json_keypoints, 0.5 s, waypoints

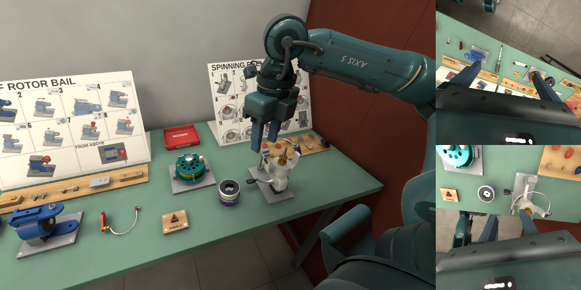R 350 -299 188, 0 -1 -100, 16 -99 1, 46. L 379 366 354, 0 0 -100, 0 100 0, 110. Base. Head -29 38. Camera 105 -41 444, 69 -38 -62, -48 -88 0
{"right": {"points": [350.2, -297.2, 307.5, 345.1, -266.0, 187.2, 355.8, -331.2, 187.9]}, "left": {"points": [378.6, 365.5, 474.3, 378.6, 430.6, 354.4, 378.7, 300.6, 354.3]}, "base": [0.0, 0.0, 0.000], "head": [-0.504, 0.667]}

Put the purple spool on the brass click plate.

{"right": {"points": [364.4, -264.7, 257.7, 327.5, -244.3, 137.7, 401.5, -284.6, 137.7]}, "left": {"points": [378.6, 365.5, 474.2, 378.6, 430.5, 354.2, 378.7, 300.5, 354.2]}}
